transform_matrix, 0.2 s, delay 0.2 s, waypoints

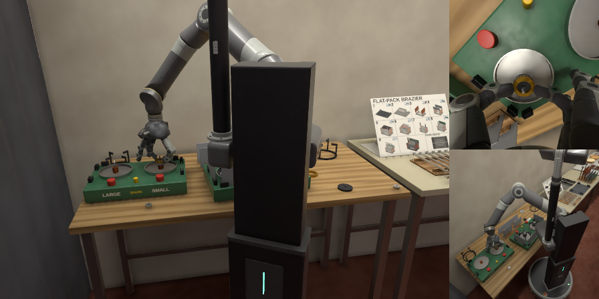R 211 560 109, 0 0 -100, 21 98 0, 35, tips 0 -31 158, 30 98 176, 0 28 160, -30 95 177. Base. Camera -921 -193 656, 87 35 -36, 36 -93 -3
matrix: -0.978 0.208 -0.002 0.211 0.208 0.978 -0.001 0.560 0.002 -0.001 -1.000 0.109; gripper: 0.035; thumb: 0.000 -0.031 0.158; index: 0.030 0.098 0.176; middle: 0.000 0.028 0.160; ring: -0.030 0.095 0.177
base: 0.000 0.000 0.000

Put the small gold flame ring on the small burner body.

matrix: -0.978 0.208 -0.002 0.211 0.208 0.978 0.000 0.560 0.002 0.000 -1.000 0.110; gripper: 0.040; thumb: 0.000 -0.034 0.158; index: 0.030 0.097 0.176; middle: 0.000 0.031 0.160; ring: -0.030 0.094 0.177
